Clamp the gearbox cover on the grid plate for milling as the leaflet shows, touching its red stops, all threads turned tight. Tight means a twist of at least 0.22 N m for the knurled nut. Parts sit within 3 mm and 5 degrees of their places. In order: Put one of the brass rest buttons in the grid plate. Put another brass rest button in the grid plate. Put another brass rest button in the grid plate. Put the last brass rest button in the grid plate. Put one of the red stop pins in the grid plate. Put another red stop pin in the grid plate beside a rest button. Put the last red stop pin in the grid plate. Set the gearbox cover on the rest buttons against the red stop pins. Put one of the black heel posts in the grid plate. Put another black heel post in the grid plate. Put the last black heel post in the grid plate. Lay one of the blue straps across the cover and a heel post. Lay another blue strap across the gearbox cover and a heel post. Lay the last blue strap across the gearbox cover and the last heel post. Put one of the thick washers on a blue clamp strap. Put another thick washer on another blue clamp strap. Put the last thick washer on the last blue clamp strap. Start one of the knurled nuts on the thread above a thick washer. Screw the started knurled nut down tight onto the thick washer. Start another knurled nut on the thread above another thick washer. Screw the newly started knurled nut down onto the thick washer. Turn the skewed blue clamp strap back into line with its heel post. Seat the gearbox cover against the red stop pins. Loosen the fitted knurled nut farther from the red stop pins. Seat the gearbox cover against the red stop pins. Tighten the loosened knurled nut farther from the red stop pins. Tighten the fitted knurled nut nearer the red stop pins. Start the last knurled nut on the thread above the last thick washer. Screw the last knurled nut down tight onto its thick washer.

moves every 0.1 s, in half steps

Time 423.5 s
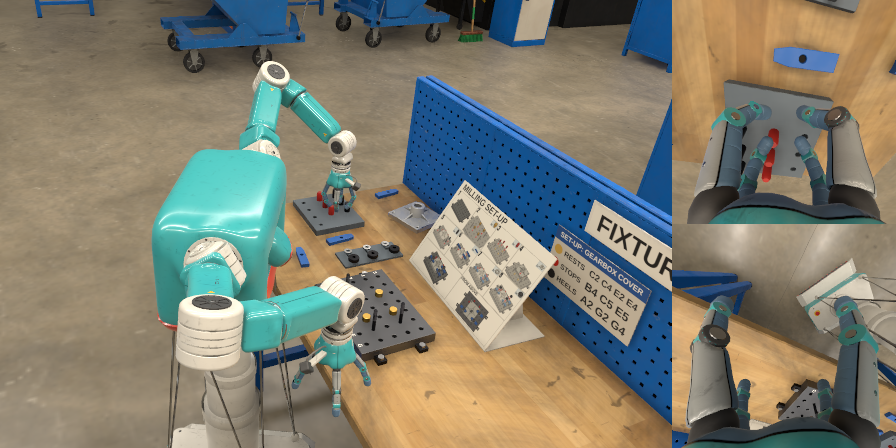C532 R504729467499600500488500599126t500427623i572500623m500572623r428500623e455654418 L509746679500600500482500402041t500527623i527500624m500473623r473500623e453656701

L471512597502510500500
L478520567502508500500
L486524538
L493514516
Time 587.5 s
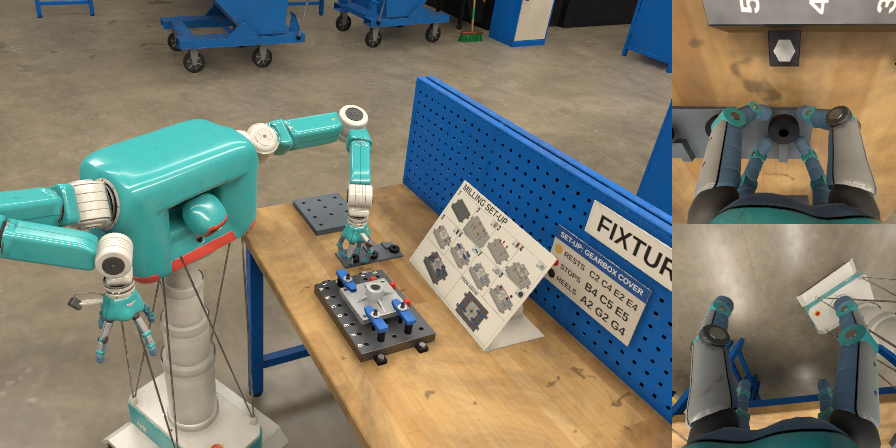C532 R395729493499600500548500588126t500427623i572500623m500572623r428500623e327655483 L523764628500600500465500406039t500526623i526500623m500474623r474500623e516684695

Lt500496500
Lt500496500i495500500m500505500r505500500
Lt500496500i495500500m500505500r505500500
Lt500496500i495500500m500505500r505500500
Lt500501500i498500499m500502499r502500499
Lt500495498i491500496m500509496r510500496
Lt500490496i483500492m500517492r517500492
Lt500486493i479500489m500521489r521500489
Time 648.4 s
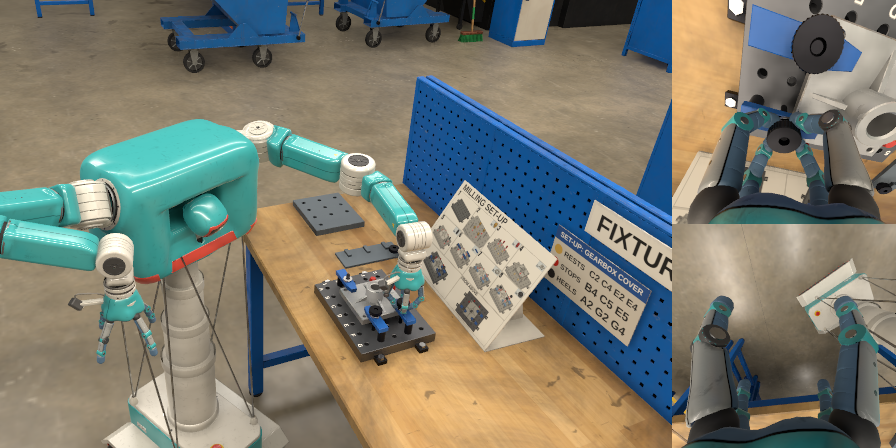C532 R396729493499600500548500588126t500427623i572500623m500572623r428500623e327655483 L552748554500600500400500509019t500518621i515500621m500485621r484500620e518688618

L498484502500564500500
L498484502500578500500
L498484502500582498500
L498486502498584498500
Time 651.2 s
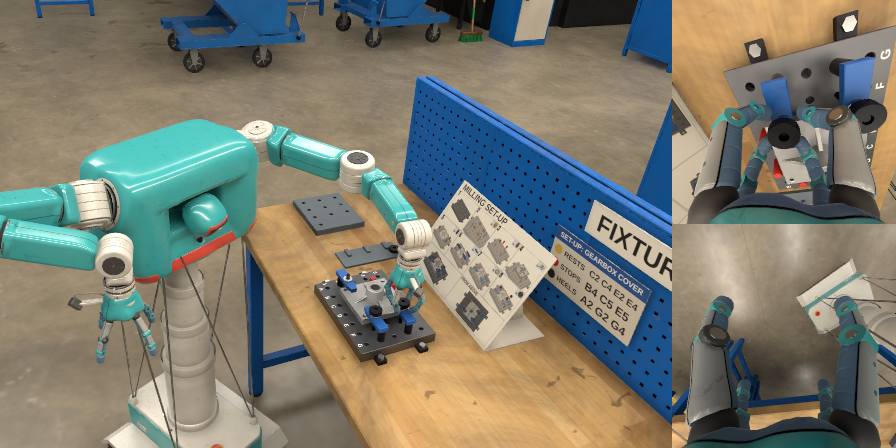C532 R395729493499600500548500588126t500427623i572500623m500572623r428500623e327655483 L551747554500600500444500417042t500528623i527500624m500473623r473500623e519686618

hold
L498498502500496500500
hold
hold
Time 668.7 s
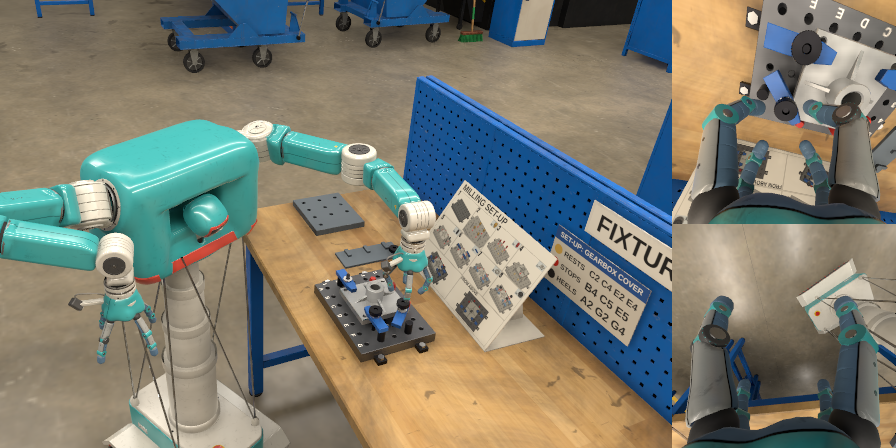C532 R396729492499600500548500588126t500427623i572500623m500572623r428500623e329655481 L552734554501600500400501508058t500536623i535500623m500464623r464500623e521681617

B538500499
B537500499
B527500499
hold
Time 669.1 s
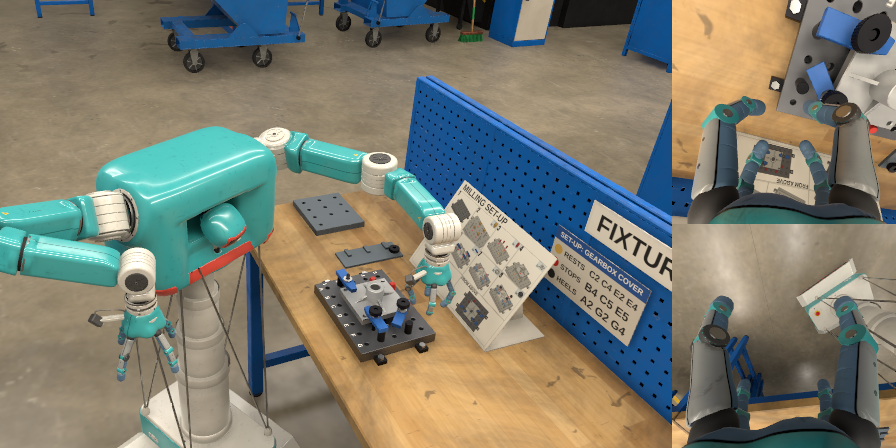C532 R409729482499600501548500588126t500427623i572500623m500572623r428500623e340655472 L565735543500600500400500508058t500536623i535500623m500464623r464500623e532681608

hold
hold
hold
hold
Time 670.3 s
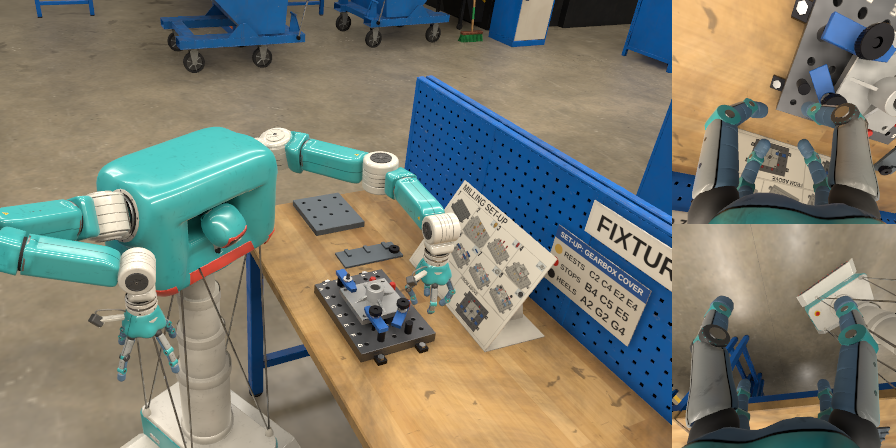C532 R409729481499600500548500588126t500427623i572500623m500572623r428500623e341655471 L565734543502600501400502498051t500533622i531500622m500469622r468500622e533681608

L490498510503452497500t500502501r497500501
L486498511505444495500
L485500514507434494500
L485500514507426494500
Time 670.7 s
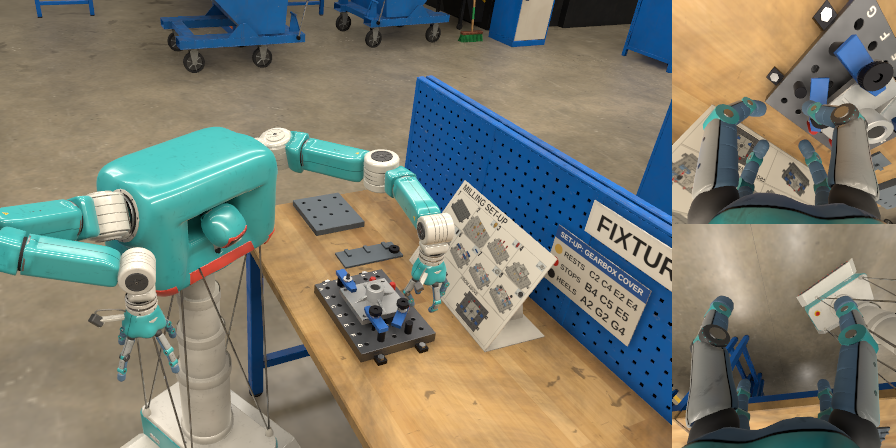C532 R409729481499600500548500588126t500427623i572500623m500572623r428500623e341655472 L562735545503600506409506458056t500535623i534500623m500465623r466500623e534680609

L483502514507420494500
L483502514506416492500
L481502515506414492500
L481504517507416494500
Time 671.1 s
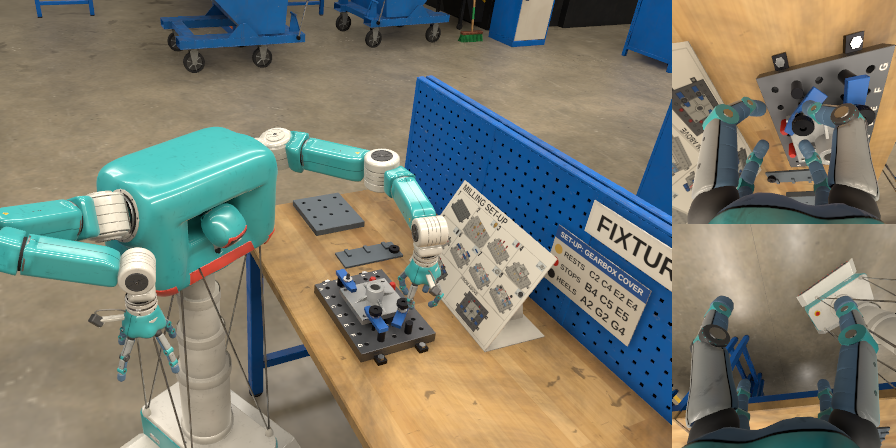C532 R409729481499600500548500588126t500427623i572500623m500572623r428500623e341655472 L559736548503599513450513414056t500535623i534500623m500465623r466500623e534680610

L483506516507418494500
L485506514507422494500
L485504514507430494500
L486504511505438495500
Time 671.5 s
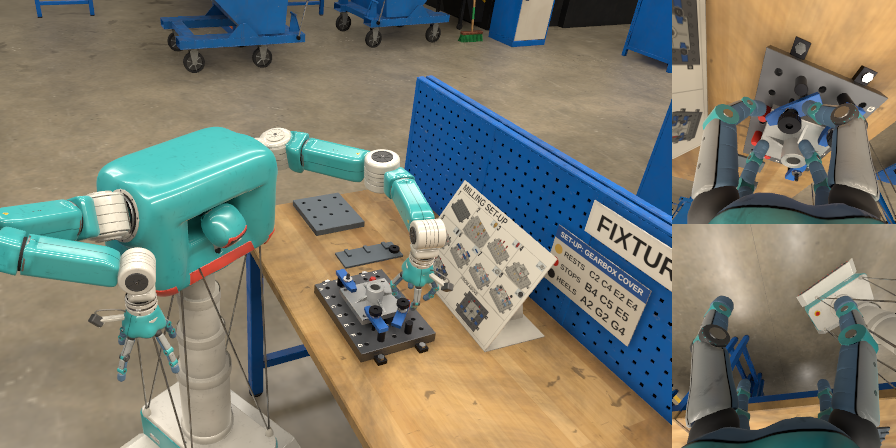C532 R409729481499600500548500588126t500427623i572500623m500572623r428500623e341655472 L555737552498598518505519402056t500535623i534500623m500465623r466500623e534681610

L490502510505448495500
L490502509503458497500
L493502506502470498500
L497500503502482498500
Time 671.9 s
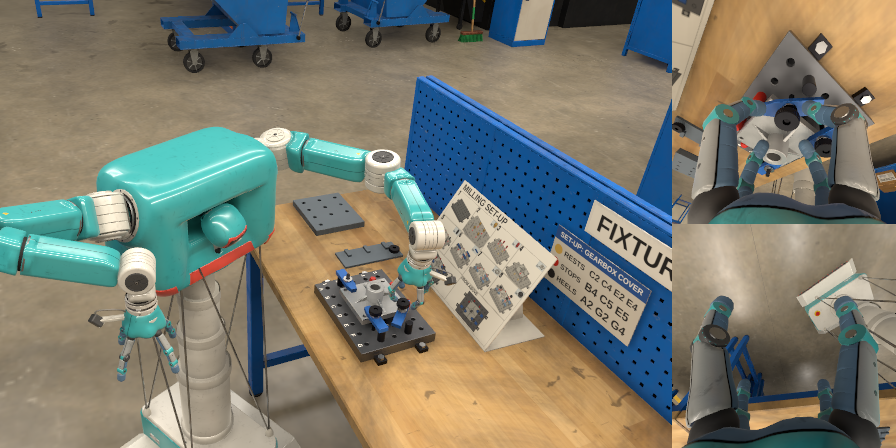C532 R409729481499600500548500588126t500427623i572500623m500572623r428500623e341655472 L553739553494598520536520409056t500535623i534500623m500465623r466500623e535682612

L498498502502492500500
hold
hold
L497504505t500499500m500501500
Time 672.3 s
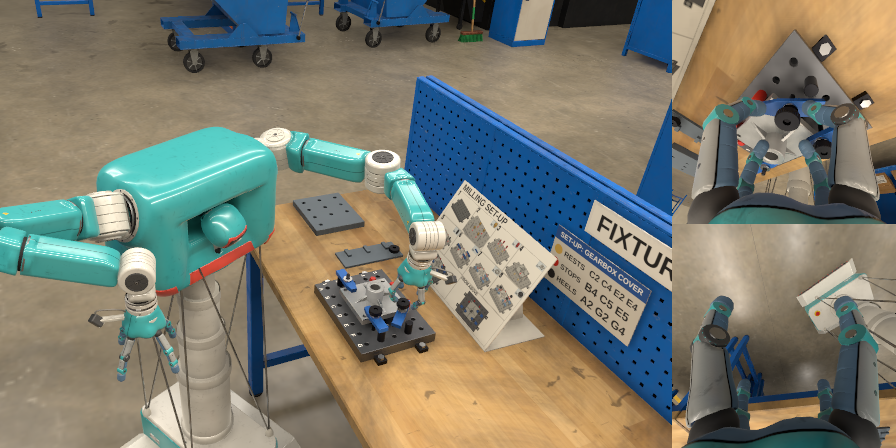C532 R409729481499600500548500588126t500427623i572500623m500572623r428500623e341655472 L553739553494598520540521411056t500535623i534500623m500465623r466500623e535682611

L497512507500498500500
L498520509
L498526509
L495526507
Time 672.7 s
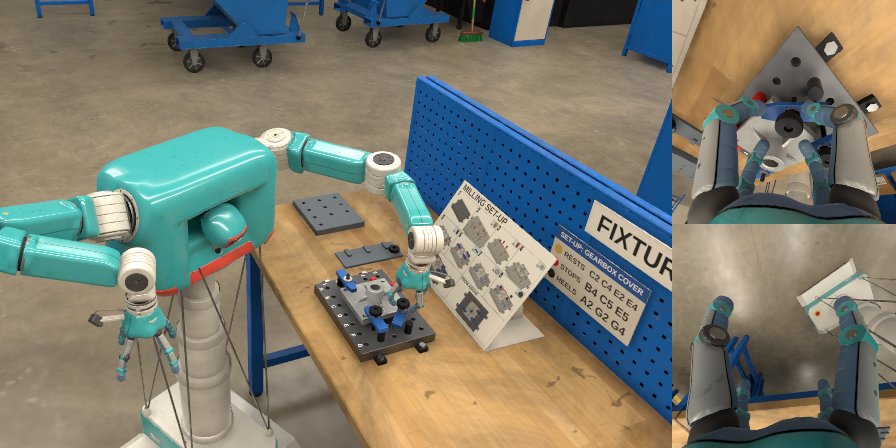C532 R409729481499600500548500588126t500427623i572500623m500572623r428500623e341655472 L553743555493598520541521411055t500534623i534500623m500466623r466500623e536684613

L495524507
L497518505
L499512504
hold
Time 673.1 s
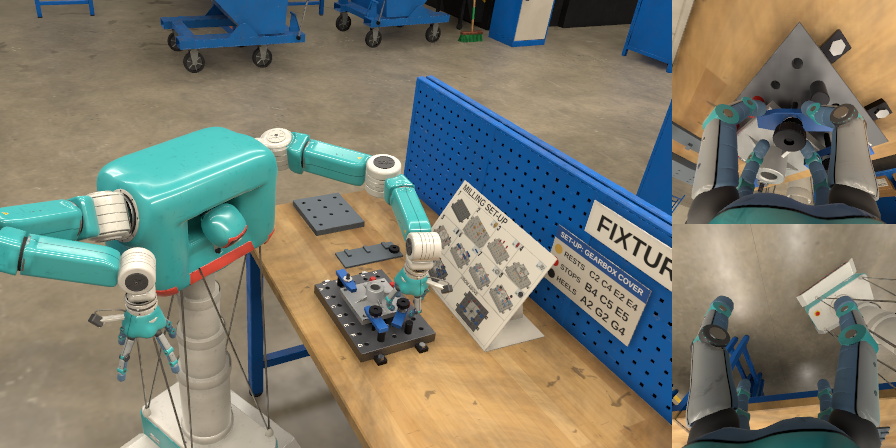C532 R409729481499600500548500588126t500427623i572500623m500572623r428500623e341655472 L553748556493598520541521411054t500534623i534500623m500466623r466500623e536686613

hold
hold
L498500500t500498500i498500500m500502500r502500500
L498502500t500492498i490500498m500510498r510500498
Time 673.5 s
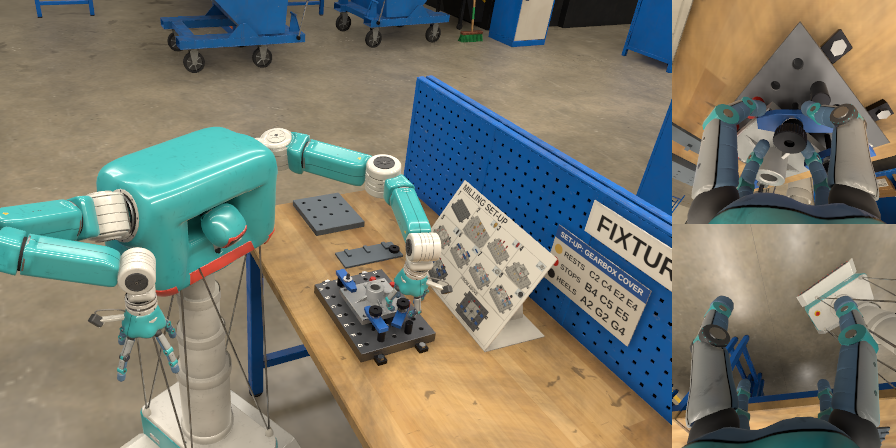C532 R409729481499600500548500588126t500427623i572500623m500572623r428500623e341655472 L553748556493598520541521411054t500534623i534500623m500466623r466500623e536686614

L498504502t500497500i498500500m500503500r502500500
L498506502t500492497i489500497m500511497r511500497
L499506504t500502501i502500501m500498501r498500501
L498504502
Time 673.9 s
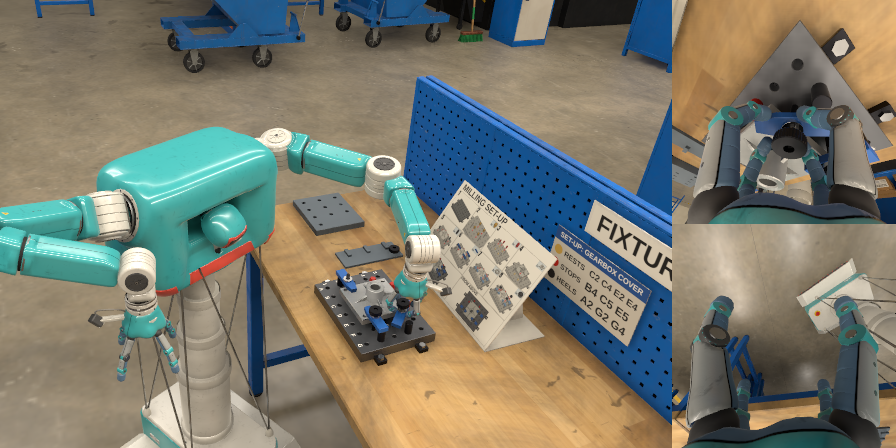C532 R409729481499600500548500588126t500427623i572500623m500572623r428500623e341655472 L553750556493598520541521411039t500527622i526500621m500474621r474500621e536687614

L498502502
hold
hold
hold
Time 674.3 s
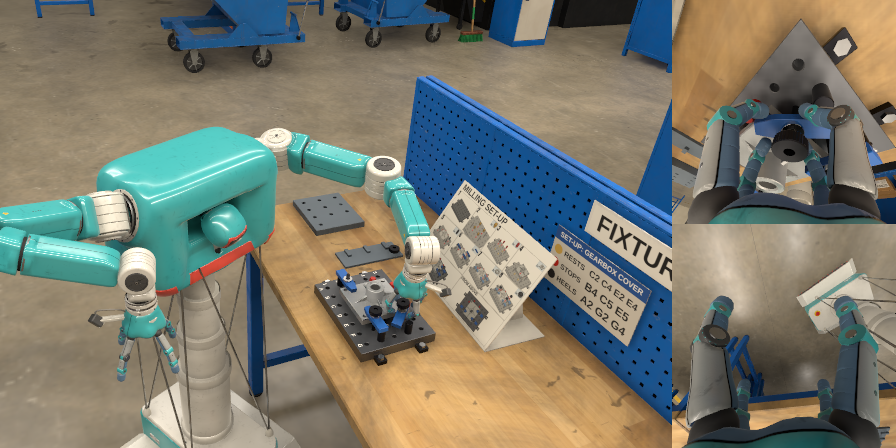C532 R409729481499600500548500588126t500427623i572500623m500572623r428500623e341655472 L552751556493598520541521411047t500531623i531500623m500470623r469500623e536688614

Lt500494500i495500500m500505500r505500500
hold
Lt500494500
Lt500499500i495500500m500505500r505500500
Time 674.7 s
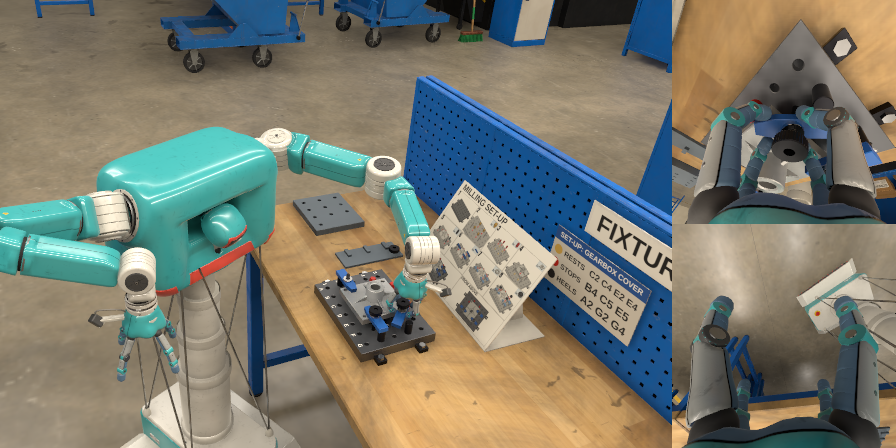C532 R409729481499600500548500588126t500427623i572500623m500572623r428500623e341655472 L553751556493598520541521411039t500526624i527500623m500474623r473500623e536688614

Li495500500m500505500r502500500
L498498502m500505500r499500500
Lt500498499i499500500m500501500r501500500
Lt500490497i490500496m500510496r512500496
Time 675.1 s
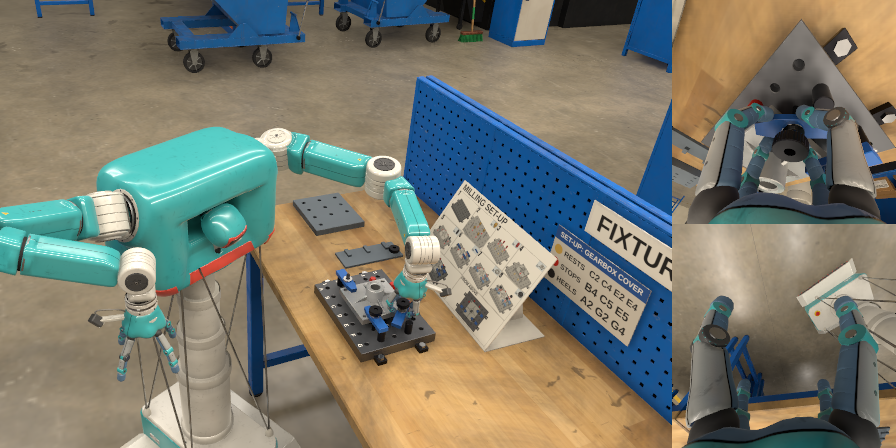C532 R409729481499600500548500588126t500427623i572500623m500572623r428500623e341655472 L553751556493598520541521411037t500527624i524500624m500477624r473500623e536688614

Lt500484494i481500491m500519491r522500491
Lt500480491i474500486m500526486r527500486
hold
Lm500524487r525500487
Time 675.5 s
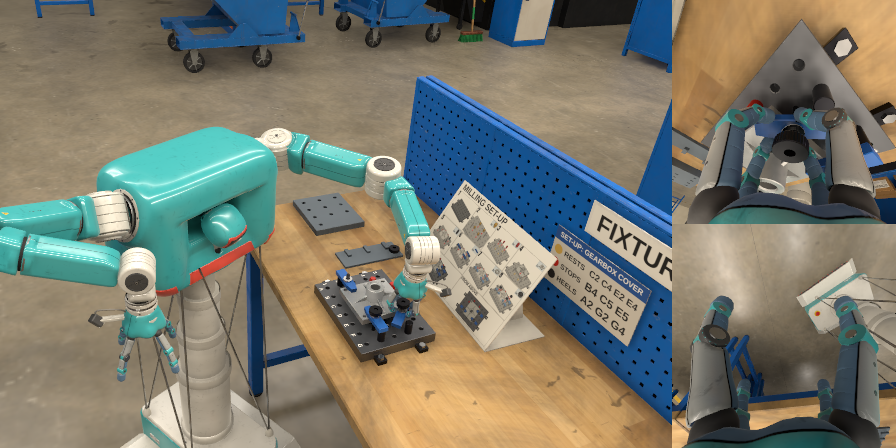C532 R409729481499600500548500588126t500427623i572500623m500572623r428500623e341655472 L553751556493598520541521411032t500524623i522500622m500479623r477500622e536688614

hold
hold
L498496500496500499500
L498496500491500498500
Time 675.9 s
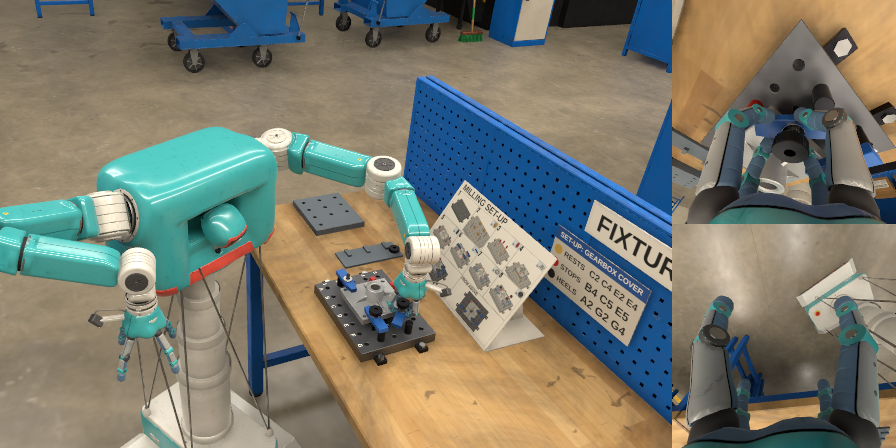C532 R409729481499600500548500588126t500427623i572500623m500572623r428500623e341655472 L553751556494598519541520411032t500524623i522500622m500479623r477500623e536688615

L498494502487500497500
L497494503483502496500t500485493i480500490m500520490r521500490
L497494503480502494500
L497492505480500494500
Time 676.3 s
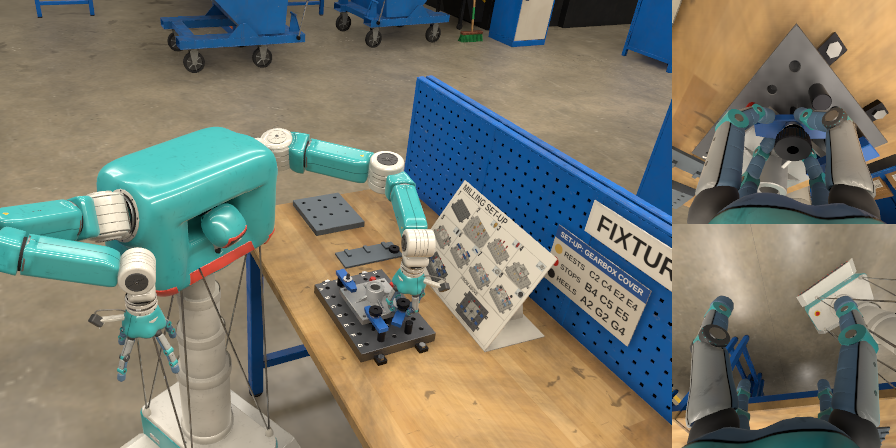C532 R409729481499600500548500588126t500427623i572500623m500572623r428500623e341655472 L552750556497600508540508409032t500524623i522500622m500479623r476500623e539687622

L499492504483500496500
L498494502487500497500
hold
Lt500483492i477500488m500523488r523500488
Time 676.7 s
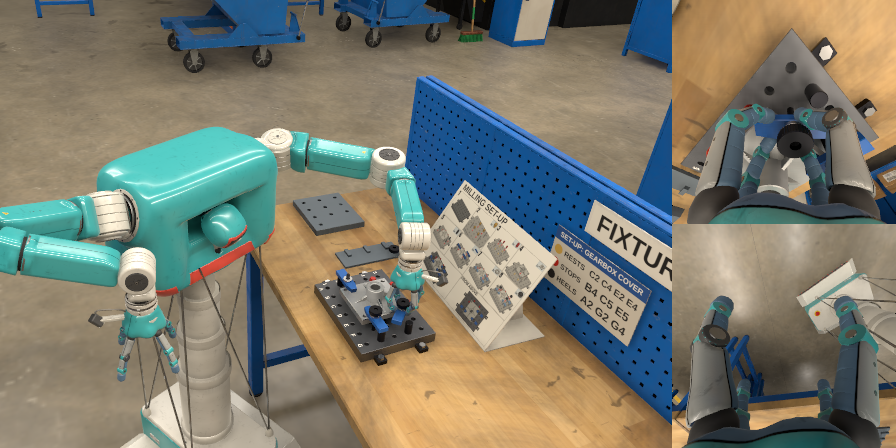C532 R409729481499600500548500588126t500427623i572500623m500572623r428500623e341655472 L552750557500600499541499409032t500524623i522500622m500479623r476500623e540687628

L498496502498502500500t500482491i476500487m500524486r525500487
hold
Lm500524487
L500494500500498500500
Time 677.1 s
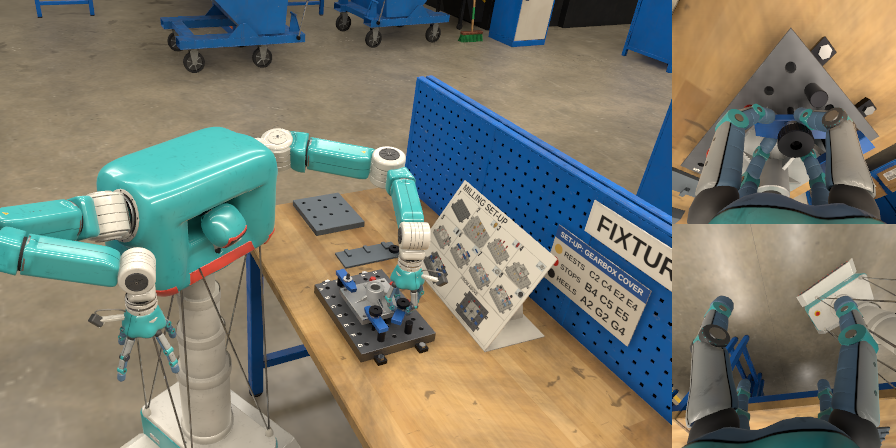C532 R409729481499600500548500588126t500427623i572500623m500572623r428500623e341655472 L552750557499600498540498408032t500524623i522500622m500479622r477500623e540687628

L500494500500494500500
L498496500498488500500
L497496503498482500500
L497496503498478500500
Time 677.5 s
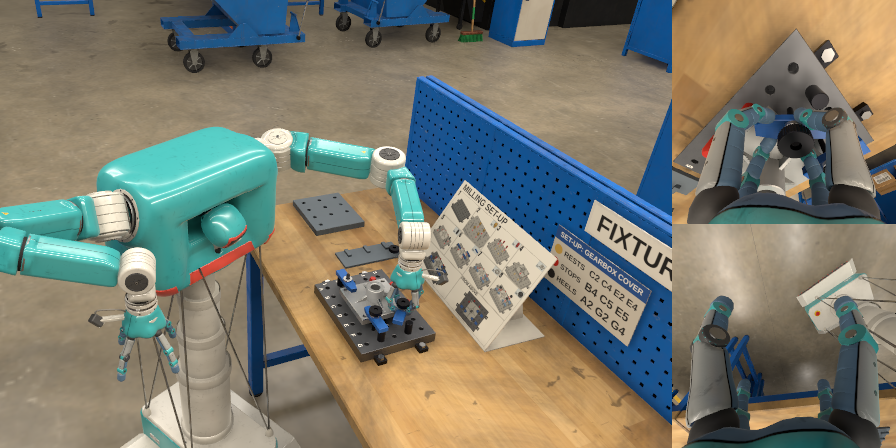C532 R409729481499600500548500588126t500427623i572500623m500572623r428500623e341655472 L552750557499600497547498412032t500524623i522500622m500479622r477500623e540687629

L496496501500474500500
L496496501500474500500
L496496501500474500500
L496496501500474500500
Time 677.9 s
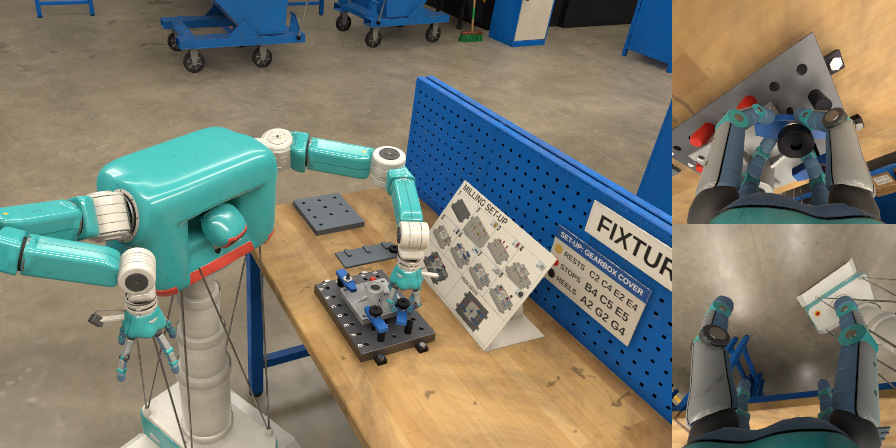C532 R409729481499600500548500588126t500427623i572500623m500572623r428500623e341655472 L552750557500600497563498423032t500524623i522500622m500479622r477500623e540687629

L496496501500476498500
L496496501498480498500
L498496500498486500500
hold
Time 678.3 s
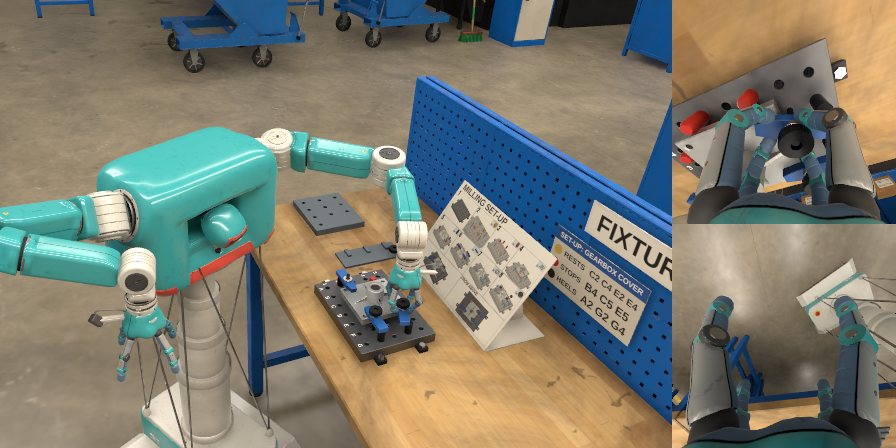C532 R409729481499600500548500588126t500427623i572500623m500572623r428500623e341655472 L551750557501600497574497433032t500524623i522500622m500479622r477500623e540687629

L498496500500500500500
hold
L498496500500500500500
L498496500500492500500
L496496501500482500500
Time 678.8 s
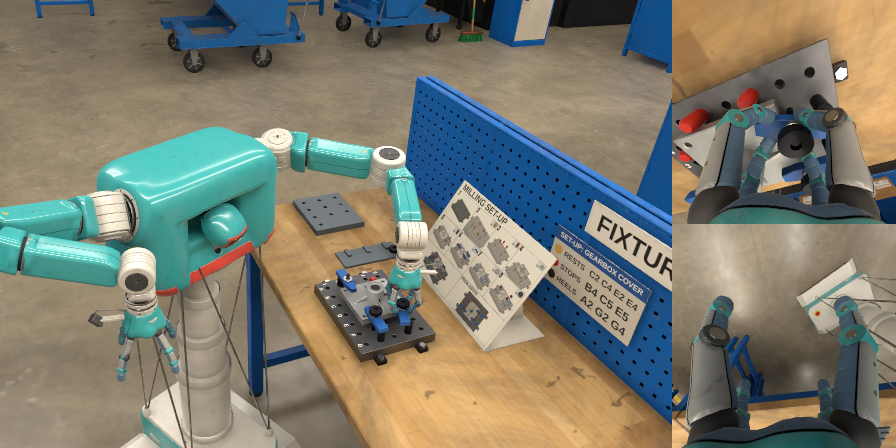C532 R409729481499600500548500588126t500427623i572500623m500572623r428500623e341655472 L551750557501600497576498435032t500524623i522500622m500479622r477500623e540687629

L496496501498474500500
L496496501498470500500
L496496501500470500500
L496496501500472500500
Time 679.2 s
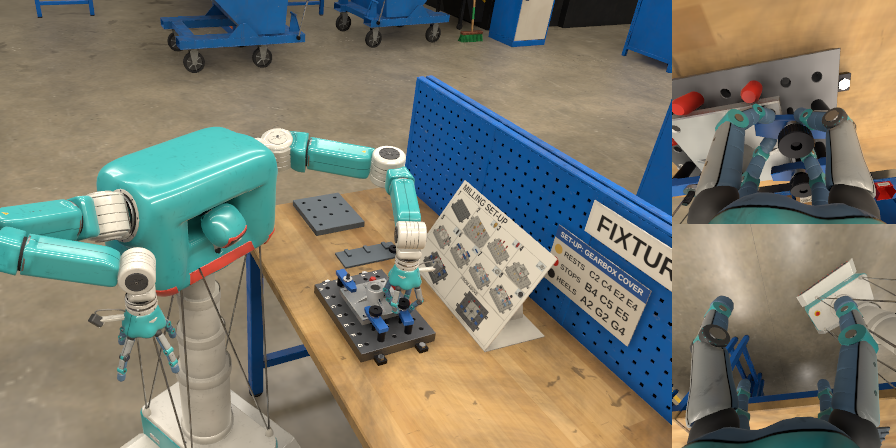C532 R409729481499600500548500588126t500427623i572500623m500572623r428500623e341655472 L551750557501600497588498452032t500524623i522500622m500479622r477500623e540687629

L498496498502476500500
L498496498504480499500
L498498498504488501500
hold
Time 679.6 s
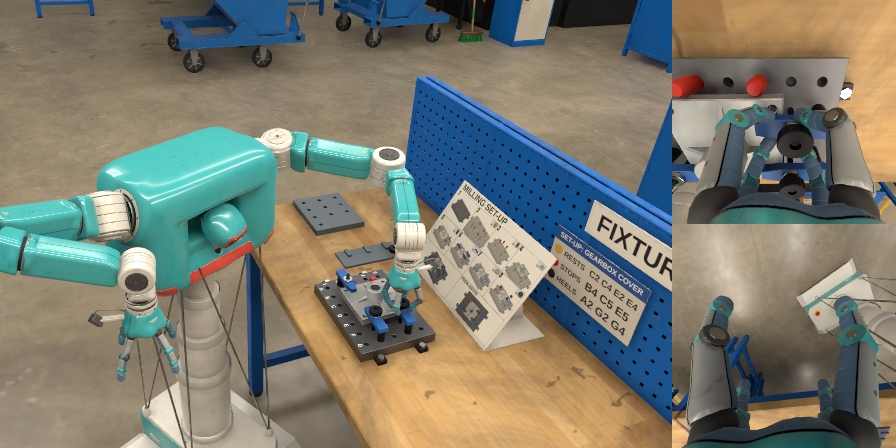C532 R409729481499600500548500588126t500427623i572500623m500572623r428500623e341655472 L550750556501600499594498465032t500524623i522500622m500479622r477500622e540687627

hold
Lt500487494i482500492m500518491r519500491
Lt500495499i493500498m500507498r507500498
Lt500501500i501500500m500499500r499500500
Lt500502500i502500500m500498500r498500500
Lt500503500i503500500m500497500r497500500
Lt500504500i504500500m500496500r496500500
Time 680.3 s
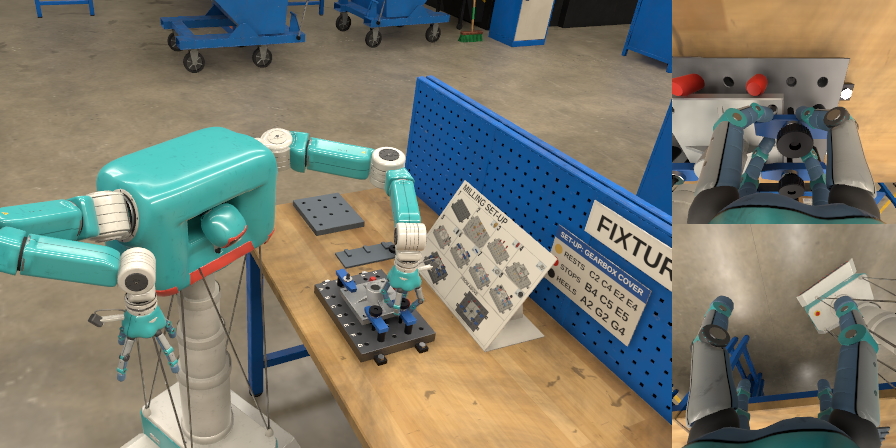C532 R409729481499600500548500588126t500427623i572500623m500572623r428500623e341655472 L550750556501600500594499465037t500527623i525500623m500476623r474500623e540687627

Lt500507500i508500500m500491500r493500500
Lr493500500
Lt500503500i505500500m500494500r496500500
hold
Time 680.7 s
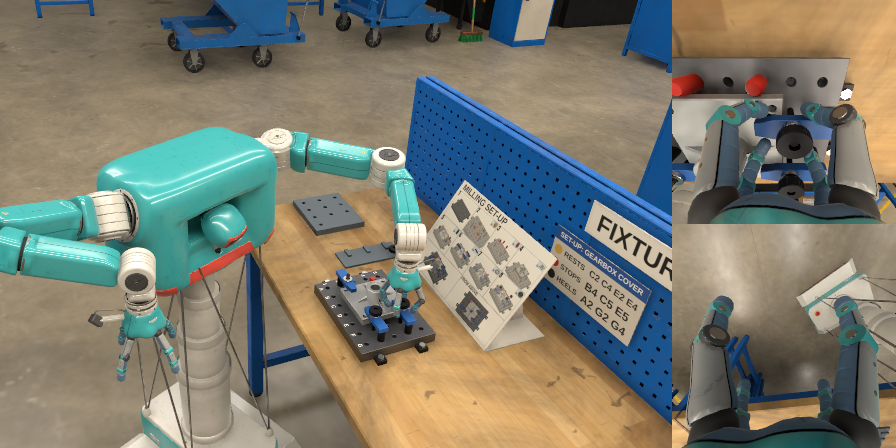C532 R409729481499600500548500588126t500427623i572500623m500572623r428500623e341655472 L550750556501600500594499465051t500533623i532500623m500468623r467500623e540687627

hold
hold
L500494500t500508500i508500500m500492500r492500500
L502490498
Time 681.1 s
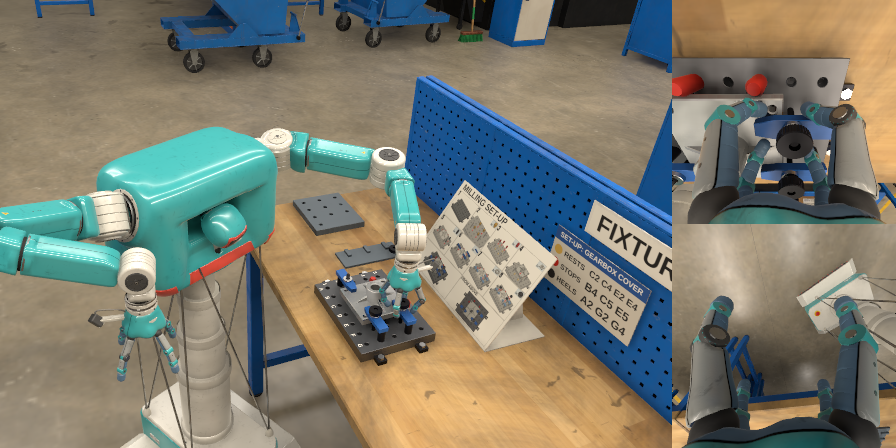C532 R409729481499600500548500588126t500427623i572500623m500572623r428500623e341655472 L550750556501600500594499465054t500534623i533500623m500466623r466500623e540687627

L503482493
L503474493
L501466496
L498462500
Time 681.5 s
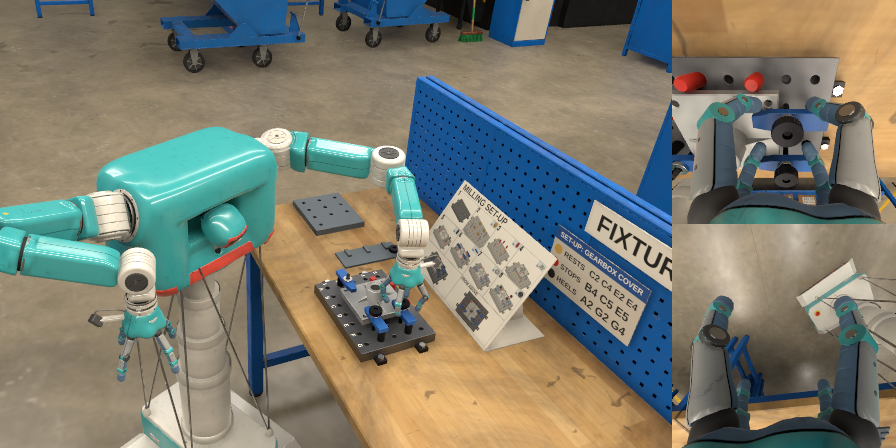C532 R409729481499600500548500588126t500427623i572500623m500572623r428500623e341655472 L551746555501600500594499465067t500540623i540500623m500460623r460500623e540685626

L491462506
L483466514
L470474523
L462482531
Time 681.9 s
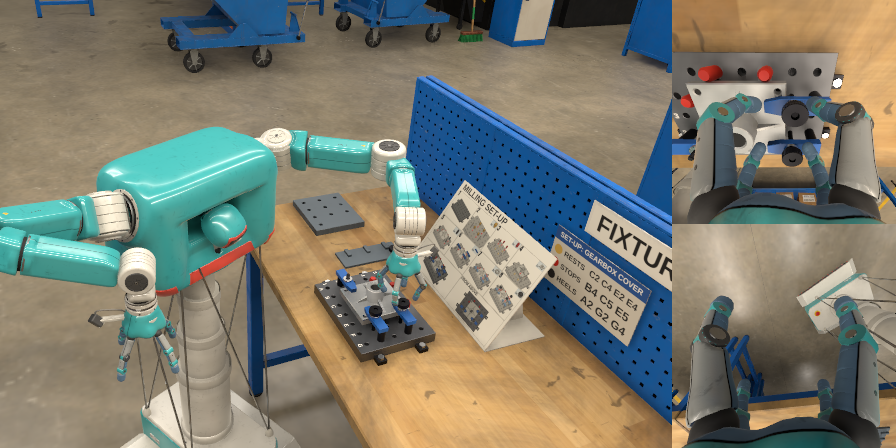C532 R409729481499600500548500588126t500427623i572500623m500572623r428500623e341655472 L548739558501600500594499465067t500540623i540500623m500460623r460500623e540681629

L457490537
L453496537
L455500535
L462504531500500502500
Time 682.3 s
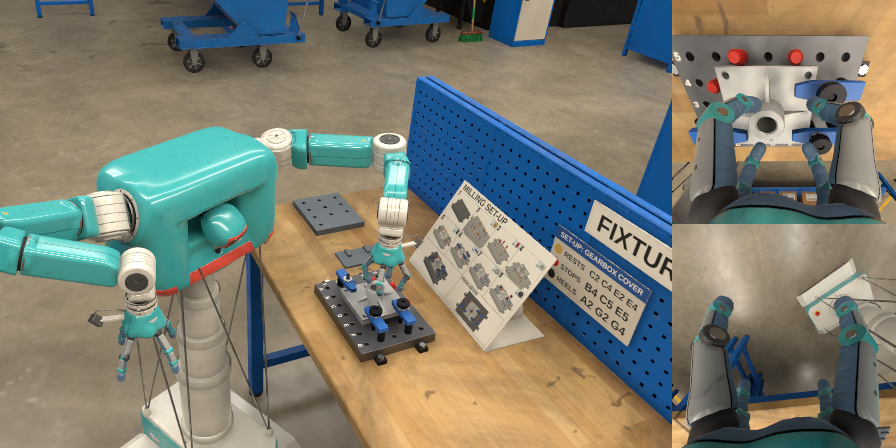C532 R409729481499600500548500588126t500427623i572500623m500572623r428500623e341655472 L538738565501600500594499465067t500540623i540500623m500460623r460500623e541680637

L474506522
L485506514
L491502506
Le499494496
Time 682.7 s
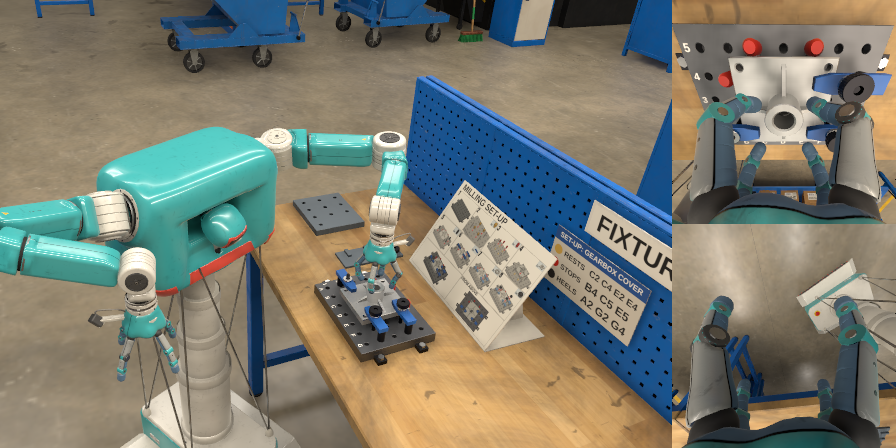C532 R409729481499600500548500588126t500427623i572500623m500572623r428500623e341655472 L534740568501600500594499466067t500540623i540500623m500460623r460500623e541680640

hold
hold
hold
hold
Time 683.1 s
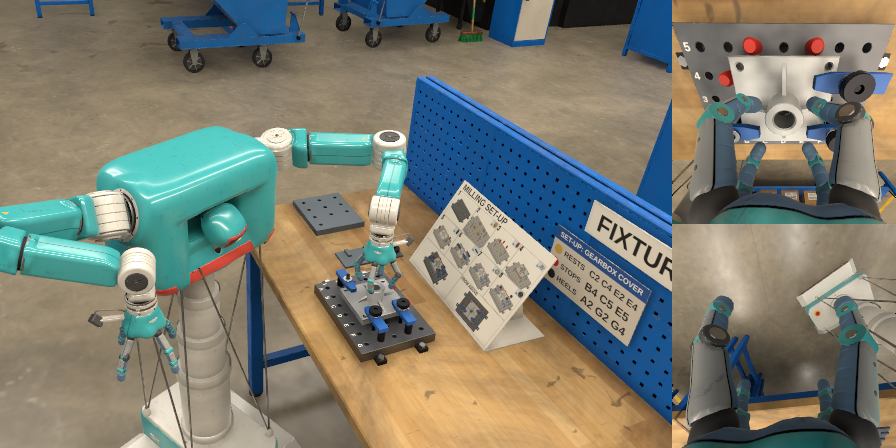C532 R409729481499600500548500588126t500427623i572500623m500572623r428500623e341654472 L534740568500600500594500465067t500540623i540500623m500460623r460500623e541679640

L500504502t500495500i495500500m500505500r505500500
L500512502
L500520502
L498524500t500494499i492500499m500508499r508500499
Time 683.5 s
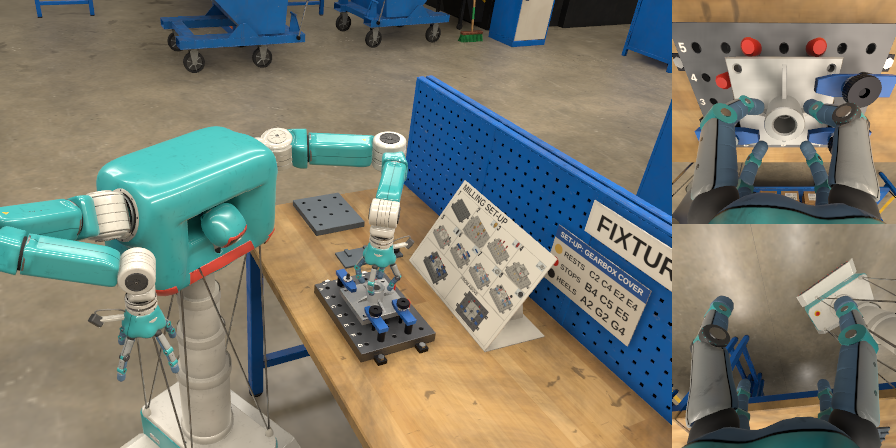C532 R409729481499600500548500588126t500427623i572500623m500572623r428500623e341654472 L534743568500600500594500465059t500536623i536500623m500464623r463500623e541681640

L498522500t500499500i499500500m500501500r501500500
L500516500
L500510500
L498506500
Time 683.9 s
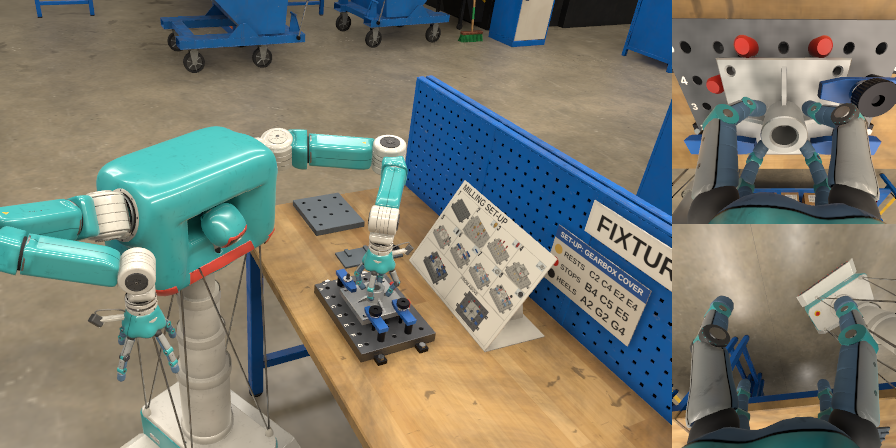C532 R409729481499600500548500588126t500427623i572500623m500572623r428500623e341654472 L534747568500600500594500465056t500535623i534500623m500465623r465500623e541683639

hold
hold
hold
Lt500495500i496500500m500505500r505500500
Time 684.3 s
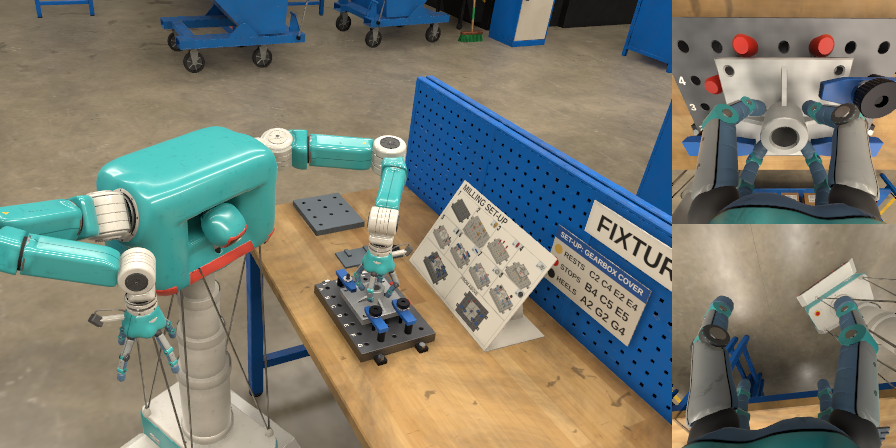C532 R409729481499600500548500588126t500427623i572500623m500572623r428500623e341654472 L534747568500600500594500465057t500535623i535500623m500465623r465500623e541683639

hold
Lt500495500i496500500
Lt500495500i496500500m500505500r505500500
Lt500495500i496500500m500504500r505500500
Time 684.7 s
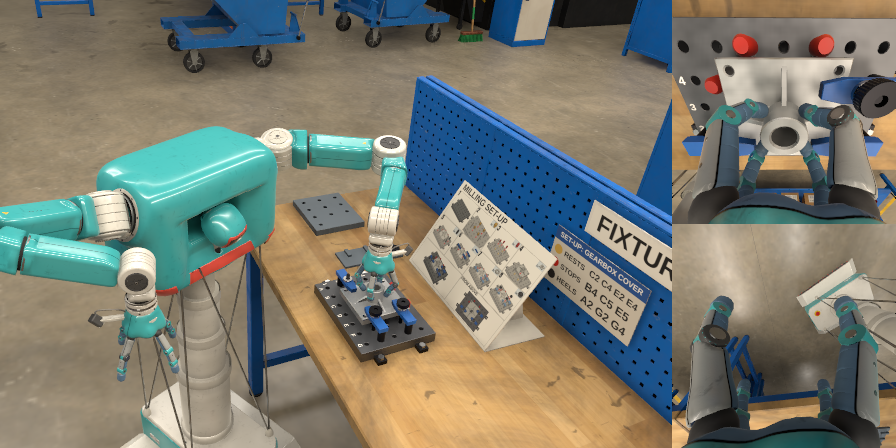C532 R409729481499600500548500588126t500427623i572500623m500572623r428500623e341654472 L534747568500600500594500465047t500530623i531500623m500469623r469500623e541683639

Lt500499499i496500500m500504500
Lt500498499i500500501m500501500r501500500
Lt500491497i490500497m500511497r510500497
L500498502t500484494i481500492m500520492r520500492
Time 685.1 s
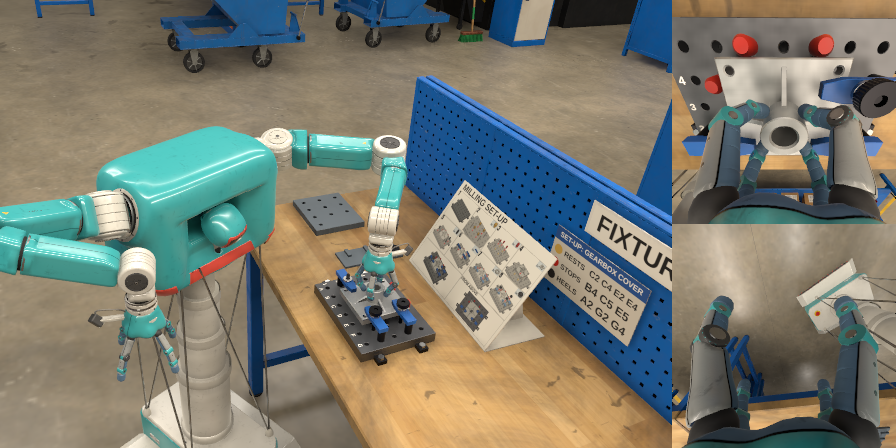C532 R409729481499600500548500588126t500427623i572500623m500572623r428500623e341654472 L534747568500600500594500465045t500529623i529500623m500471623r471500623e541683639

Lt500479491i474500487m500527487r527500487
Li475500489
Lt500481492i476500489
hold
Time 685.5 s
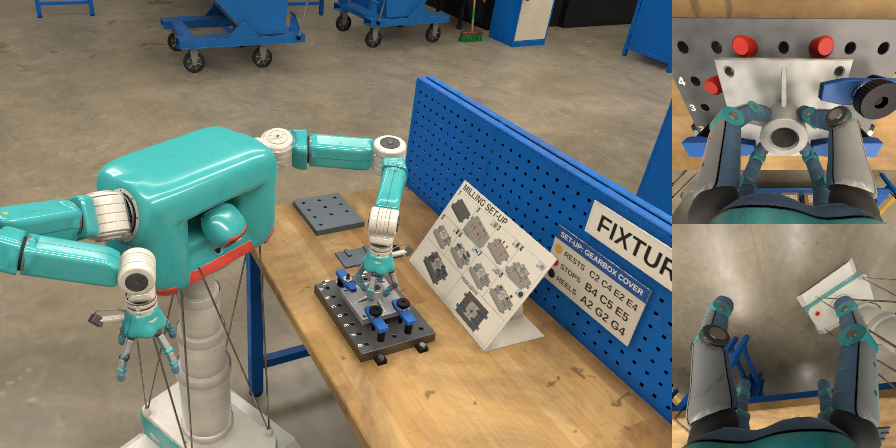C532 R409729481499600500548500588126t500427623i572500623m500572623r428500623e341654472 L534748568500600500594500465042t500527623i527500622m500472623r472500623e541683639

hold
L498496502
hold
L497496505
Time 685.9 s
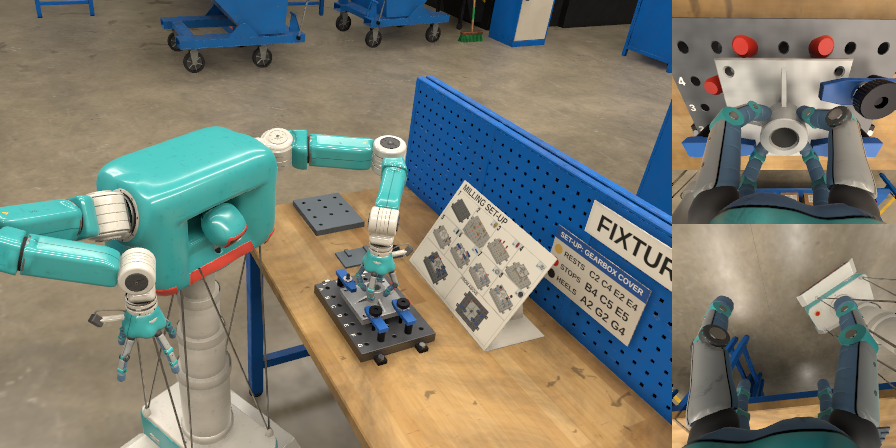C532 R409729481499600500548500588126t500427623i572500623m500572623r428500623e341654472 L534748568500600500594500465042t500527623i527500622m500472623r472500623e541683640

hold
hold
L497496505t500479490i474500487m499529485r530500485
Lt500477489i471500485m499532483r533500483
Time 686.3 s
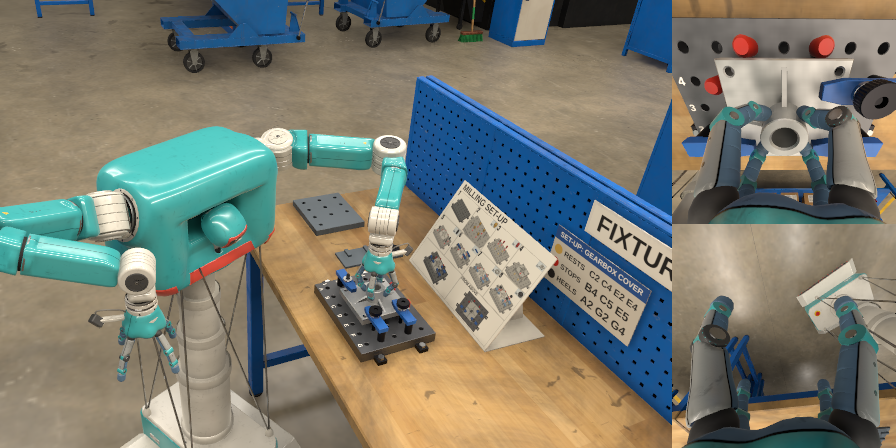C532 R409729481499600500548500588126t500427623i572500623m500572623r428500623e341654472 L534748568500600500594499466042t500527623i527500622m500472623r471500623e541683640

Lr533500482
L495496507m499532483
Lm499532483
hold
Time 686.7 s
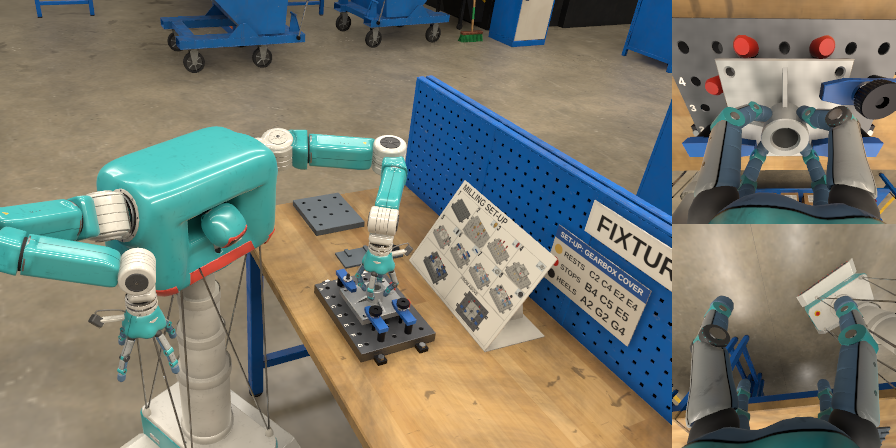C532 R409729481499600500548500588126t500427623i572500623m500572623r428500623e341654472 L534748569501600499594499466041t500527623i526500622m500473622r471500623e541683640

hold
L498496502t500487495i485500494m499517493r519500493
L498496500t500499500i499500500m500501500r501500500
L498496500t500502500i501500500m500499500r499500500
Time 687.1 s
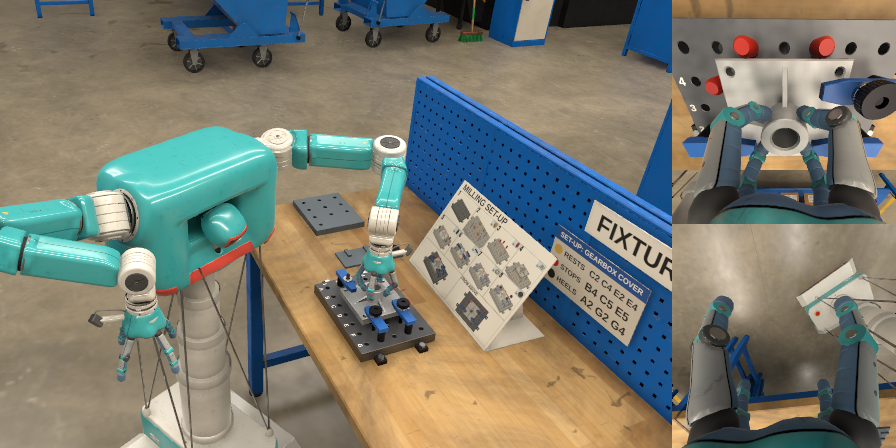C532 R409729481499600500548500588126t500427623i572500623m500572623r428500623e341654472 L534748569500600500594500466043t500528623i527500622m500472623r470500623e541683640

L498496500t500503500i502500500m500498500r498500500
Lt500503500i503500500m500497500r497500500
Lt500506500i507500500m500494500r494500500
Lt500506500i507500500m500494500r494500500
